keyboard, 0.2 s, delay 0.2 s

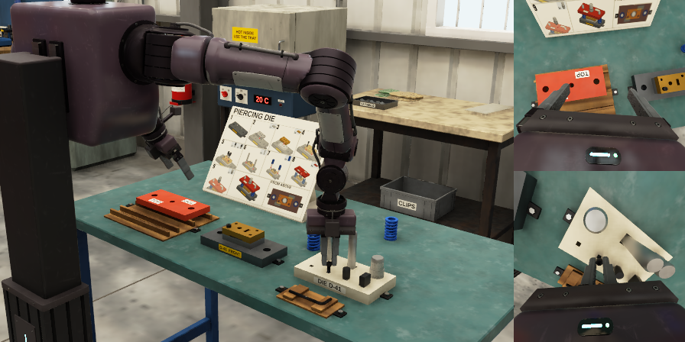R 172 665 1370, 0 100 -1, 100 0 -2, 12. L -220 555 1720, 41 86 29, 58 0 -82, 110. Base. Camera 724, 0 31 95, 100 0 0

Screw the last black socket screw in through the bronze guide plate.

R> a5 r27 w4 q4 x12
